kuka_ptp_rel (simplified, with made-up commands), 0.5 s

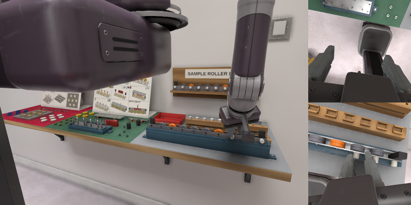R joints 39 33 75 75 -40 -42 -24, 393 -336 90, 63 4 -77, 33 -92 23, 22. L joints 13 12 16 128 0 24 -14, 331 253 310, 0 0 -100, 0 -100 0, 94. Torso joints 863. Base. Camera -197 -317 326, 88 40 -24, 41 -91 -4

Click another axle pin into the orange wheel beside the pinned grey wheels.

R: PTP_REL {A1 -3.72, A2 6.12, A3 -5.25, A4 -16.37, A5 -18.67, A6 5.50, A7 -34.10}
L: PTP_REL {A1 0.02, A2 -0.04, A3 0.01, A4 0.05, A5 0.01, A6 -0.02, A7 -0.04}
